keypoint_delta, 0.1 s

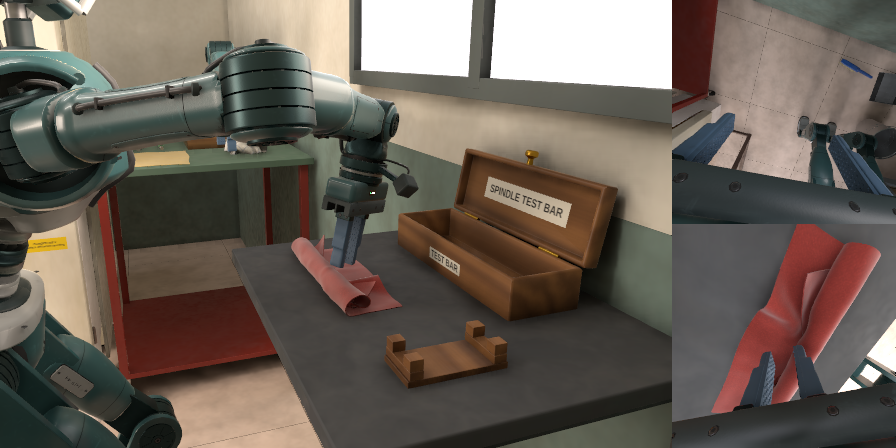R 10 294 805, -20 98 -8, -51 -17 -84, 24. L -271 206 1387, 0 100 0, 39 0 -92, 110. Base. Camera 328, 0 29 96, 100 1 0

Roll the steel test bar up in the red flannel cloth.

R497485499501500501501501501 L500499500 B500500500
